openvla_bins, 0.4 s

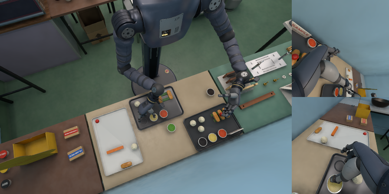R 6 139 955, 17 71 68, -95 31 -9, 56, tips 15 -2 125, 15 95 126, 6 44 74, -10 41 66, -22 39 60. L 432 47 840, -92 35 -20, -34 -94 -7, 96, tips 15 12 123, 21 -106 124, 4 -106 125, -13 -107 122, -28 -104 102. Base. Camera 1041, -1 -31 -95

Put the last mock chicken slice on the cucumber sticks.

91 190 108 127 128 130 148 128 128 128 128 128 128 128 128 128 128 128 128 128 128 128 128 128 128 128 128 128 255 128 128 128 128 128 128 128 128 128 128 128 128 128 128 128 128 128 128
